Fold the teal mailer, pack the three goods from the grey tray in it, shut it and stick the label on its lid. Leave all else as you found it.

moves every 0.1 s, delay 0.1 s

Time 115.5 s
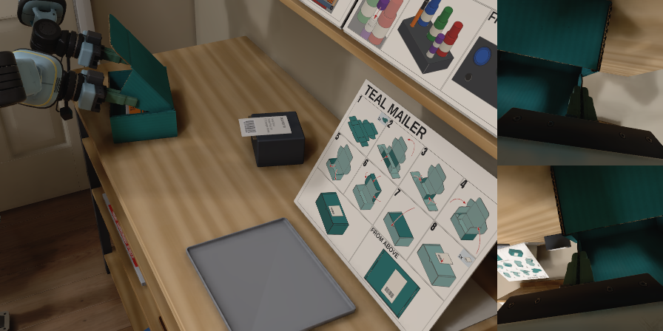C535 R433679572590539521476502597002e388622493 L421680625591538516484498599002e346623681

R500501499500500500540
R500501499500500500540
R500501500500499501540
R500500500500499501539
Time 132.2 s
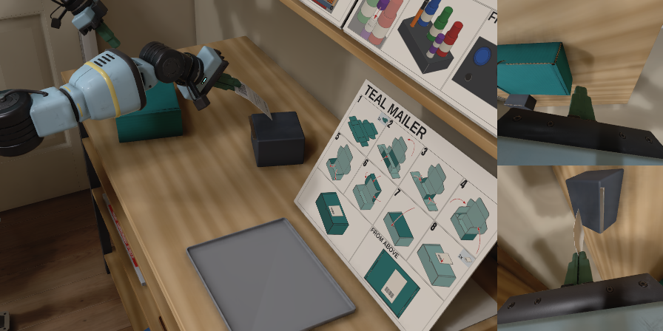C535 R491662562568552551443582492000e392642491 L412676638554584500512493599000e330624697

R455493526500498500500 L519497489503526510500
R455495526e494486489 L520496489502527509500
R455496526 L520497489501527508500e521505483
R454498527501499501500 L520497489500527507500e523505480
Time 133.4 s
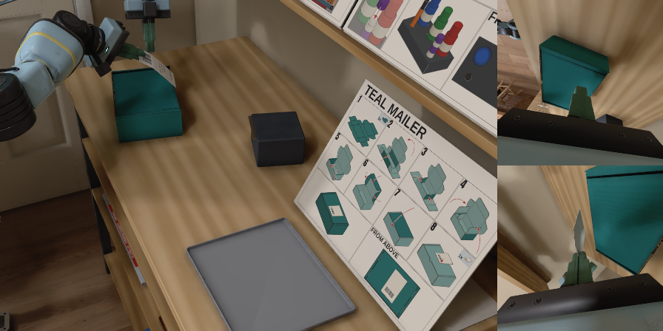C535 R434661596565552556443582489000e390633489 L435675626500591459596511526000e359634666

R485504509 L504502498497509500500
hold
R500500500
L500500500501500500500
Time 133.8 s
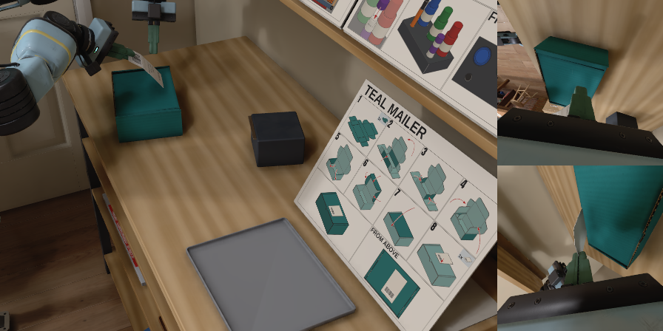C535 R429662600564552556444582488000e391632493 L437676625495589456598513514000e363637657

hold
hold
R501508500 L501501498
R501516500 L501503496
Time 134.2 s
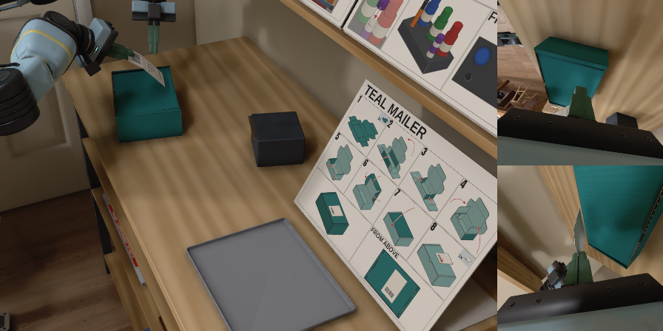C535 R429663600564552557444582488000e391632493 L437676624495590456598513514000e363637657

R498519499 L501504494500499500500
R494517499 L502504491
R490520498 L505506480
R489524497 L508509466
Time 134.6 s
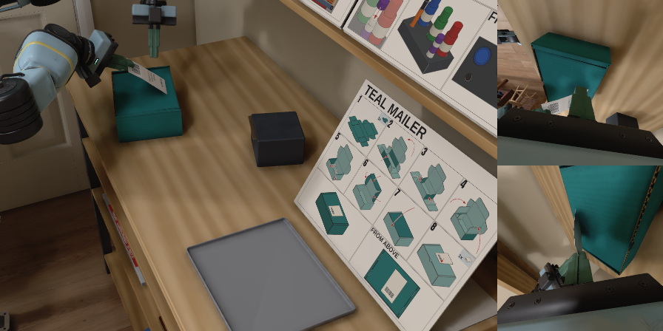C535 R427671600564552556444582488000e392637493 L437677621495590456598513515000e364637656

R491525497e501512499 L509512459
R494522498 L509513462
R496513500 L507514474
R498507500500499500500 L503516486
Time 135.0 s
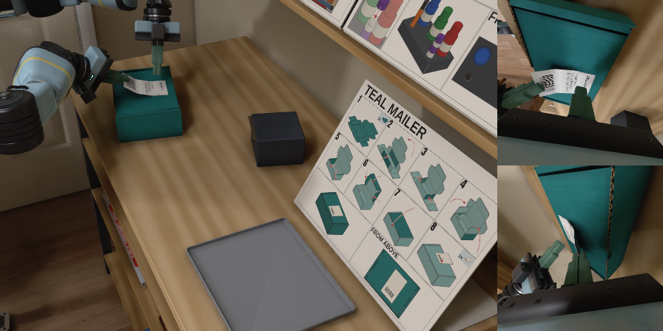C535 R423681599564552556444582488000e392643492 L441684604495590456598513515000e367640637

L502512495
L501510499
L500506500
hold
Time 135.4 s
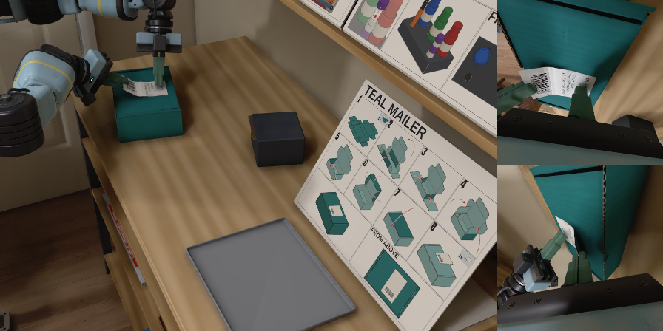C535 R423681599564552557444582488000e392644492 L441687602495590456598512515000e368642637

hold
L500504500
L500505500
L500506500
hold
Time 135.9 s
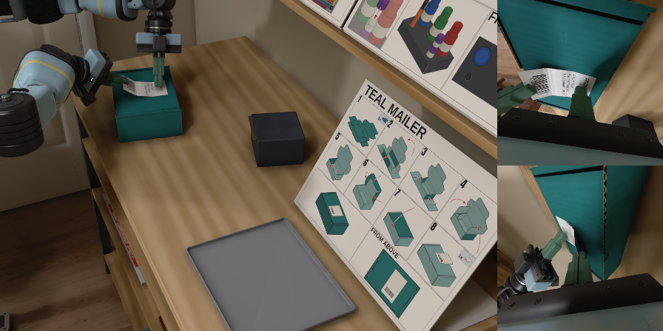C535 R423681599564552557444582488000e392644492 L441688602496590456598512515000e368642638

hold
R500500500500500500516 L499499500
L498492499
L492491498
L484495497
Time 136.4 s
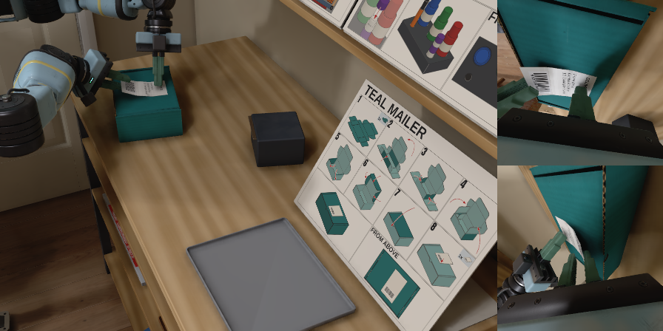C535 R423681599564552557444582488016e392644492 L441686602495590456598513515000e367641639

L482500497
L487505498
L492509498
L496510499
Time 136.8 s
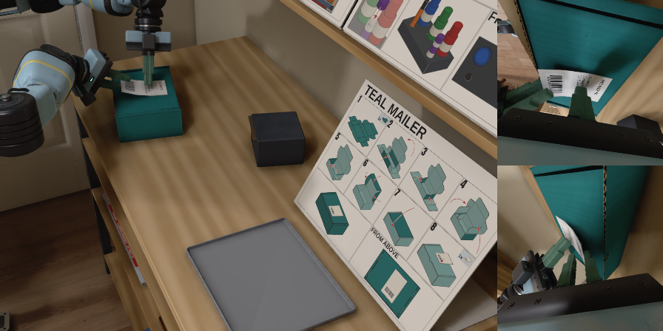C535 R423681599564552557444582488016e392644492 L435686601496590456598512515000e365641653

L500508500
R497499500 L500508501
R494498499
R487497497
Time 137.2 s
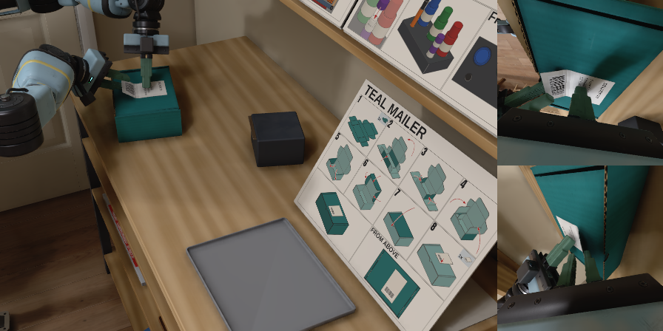C535 R422681599564552557444582488016e392643492 L434687601496589456598512515000e365642654

R480494495
R473488493
R469482493e498484499
R471475493
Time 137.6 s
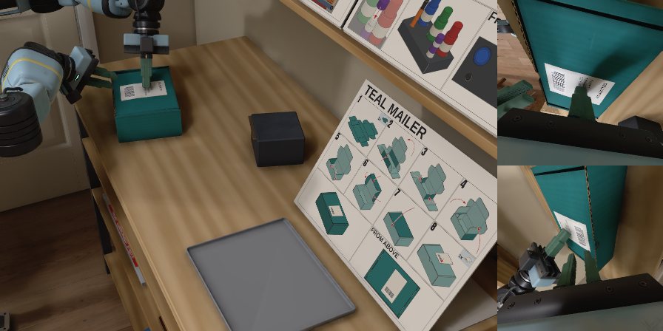C535 R412676596564552557444582488016e392640490 L434687601496589455598512515000e365642654

R477472495
R488483497
R497495500
hold
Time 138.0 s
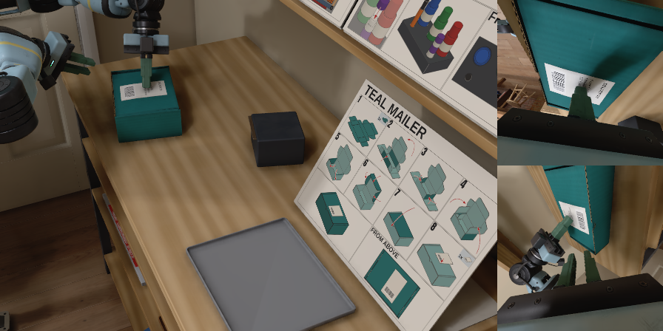C535 R404668594564552557444582488016e391635490 L434687601496589455598512515000e365641654

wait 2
L500507501
L499501500
L496495500
L483493496
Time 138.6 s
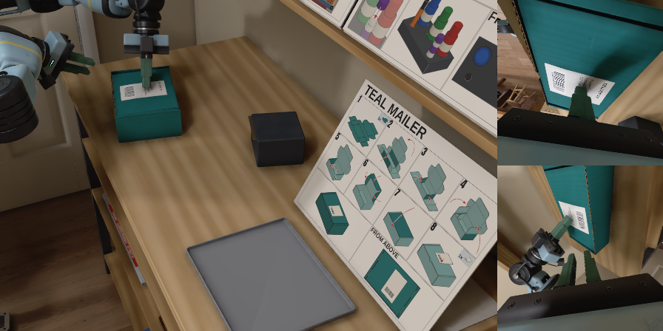C535 R404668595564552557444582488016e391635490 L434687601496590456598512515000e365641654

L470495493
L473503495
L484509497
L494511498500500501500
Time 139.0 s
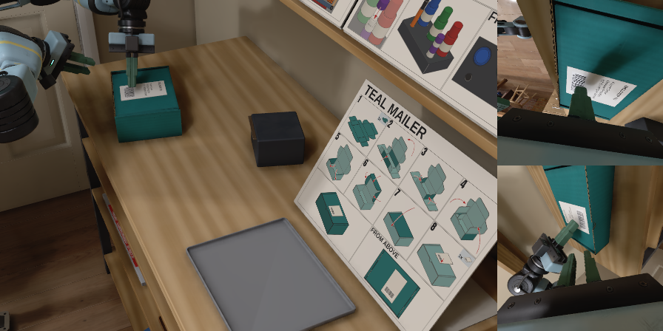C535 R404667595564552557444582488016e391635490 L424686599496590456598512515000e361640664

L499509499
L500508500
hold
hold
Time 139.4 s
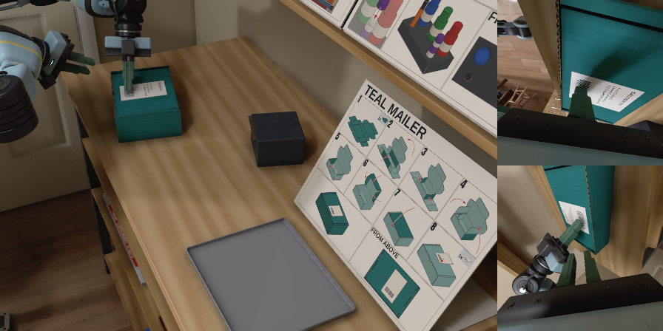C535 R404667595564552557444582488016e391635490 L423688598496590456598512515000e361641666

R501500500500500500534 L499497500500500501540
L499485501500500501540
R500500500 L498470506500500500540
L495463514500500500539
L488467523
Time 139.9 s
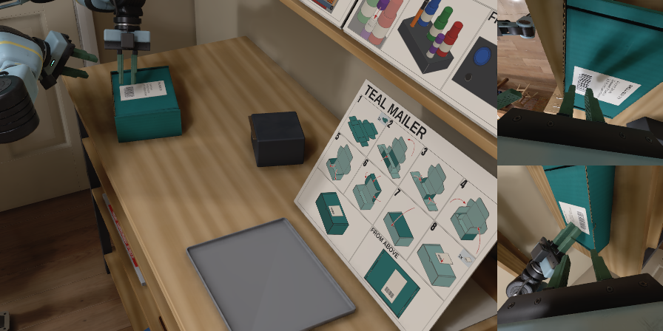C535 R404668595564552557444582488051e391635490 L422679600496590456598512515033e359636667

L483474528
L479479531e481488528
L477481532
L477482533
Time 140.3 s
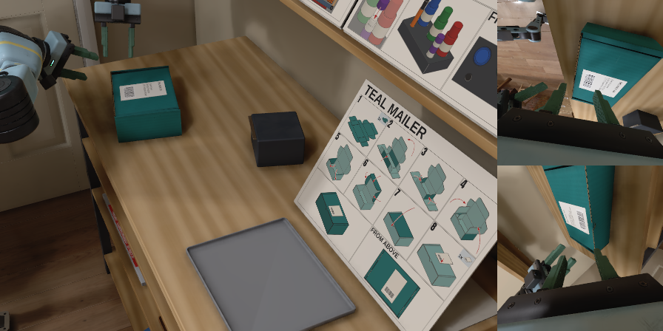C535 R404668595564552557444582488050e391635490 L416669611496590456598512515050e353632676

L479482530
L487490519
hold
hold
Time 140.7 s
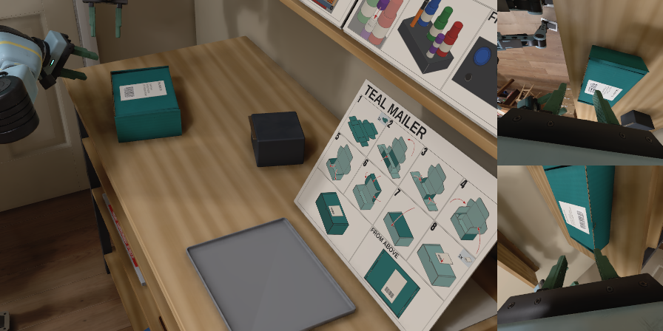C535 R404667595564552557444582488050e391635490 L407662623496590456598512516050e345630686

hold
hold
hold
L500500500
R499499500
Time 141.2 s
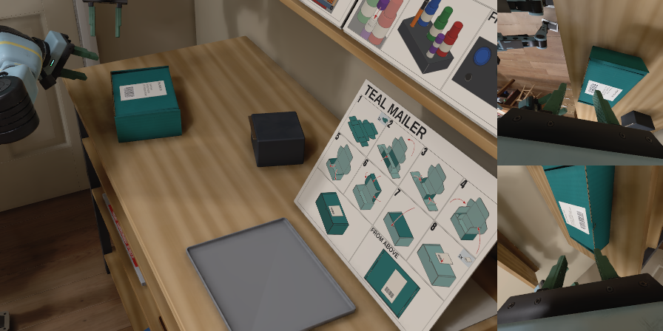C535 R404668595564552557444582488050e391635490 L408662623495590456598513515050e345630686

hold
hold
hold
hold
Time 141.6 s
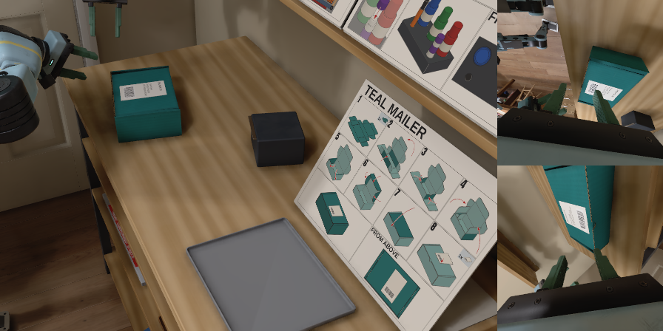C535 R403667595564552557444582488050e391635490 L408662623495590456598513515050e345630686

hold
hold
hold
hold
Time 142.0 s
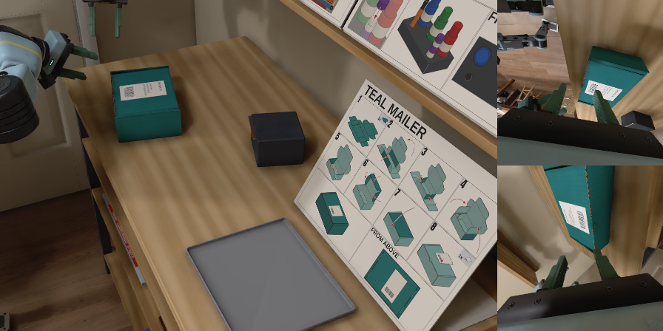C535 R403667595564552557444582488050e391635490 L408662623495590456598513515050e345630686

hold
